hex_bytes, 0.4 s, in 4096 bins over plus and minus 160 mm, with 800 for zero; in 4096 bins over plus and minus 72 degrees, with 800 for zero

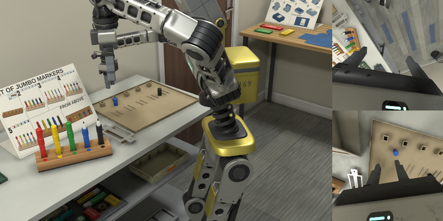R -308 797 1790, -1 100 -1, 33 1 94, 40. L -173 419 1051, 0 100 0, 14 0 -99, 110. Base. Camera 935, -2 47 88, 100 4 0

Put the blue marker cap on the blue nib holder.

7F795F9D67F77F6837A31800800800800800800000800800800
